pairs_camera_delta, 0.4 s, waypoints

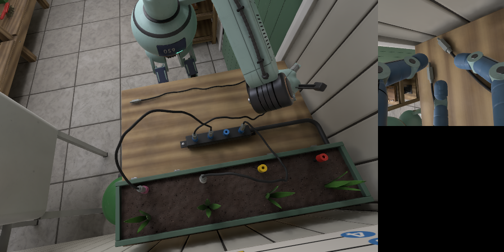R 318 -144 583, 56 -29 78, -36 76 55, 36, tips 0 -26 146, 23 14 147, -22 13 147. Base. Camera 1353, -8 -39 -92

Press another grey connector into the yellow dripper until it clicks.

position x=+6 y=-2 z=+7 rotation rx=-0.2 ry=+0.3 rz=+0.1 thumb thumb_x=+0 thumb_y=+0 thumb_z=+0 index index_x=+1 index_y=+0 index_z=+0 middle middle_x=+0 middle_y=+0 middle_z=+0
